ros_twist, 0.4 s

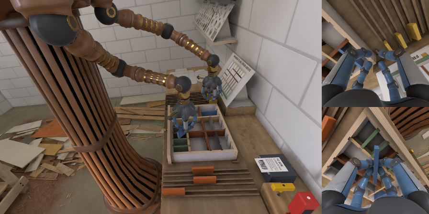R 473 -82 154, -1 0 -100, -3 100 0, 14, tips 0 -17 179, 18 2 178, 2 17 178, -16 -2 177. L 691 266 129, 0 0 -100, -13 99 0, 34, tips 0 27 179, 27 -1 178, 0 -27 178, -27 0 179. Base. Camera 456 -780 793, -12 82 -56, 99 5 -13

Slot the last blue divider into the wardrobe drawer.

right_twist: {linear: {x: 0.061, y: 0.215, z: -0.002}, angular: {x: 0.00, y: 0.01, z: 0.70}}
right_gripper: {position: 0.000}
right_thumb: {thumb_x: 0.003, thumb_y: 0.000, thumb_z: 0.000}
right_index: {index_x: 0.000, index_y: 0.000, index_z: 0.000}
right_middle: {middle_x: -0.003, middle_y: 0.000, middle_z: 0.000}
right_ring: {ring_x: 0.000, ring_y: 0.003, ring_z: 0.003}
left_twist: {linear: {x: 0.025, y: 0.164, z: 0.000}, angular: {x: -0.02, y: 0.01, z: 0.70}}
left_gripper: {position: 0.034}
left_thumb: {thumb_x: 0.000, thumb_y: 0.000, thumb_z: 0.000}
left_index: {index_x: 0.000, index_y: 0.000, index_z: 0.000}
left_middle: {middle_x: 0.000, middle_y: 0.000, middle_z: 0.000}
left_ring: {ring_x: 0.000, ring_y: 0.000, ring_z: 0.000}
cmd_vel: {linear: {x: 0.000, y: 0.000}, angular: {z: 0.000}}
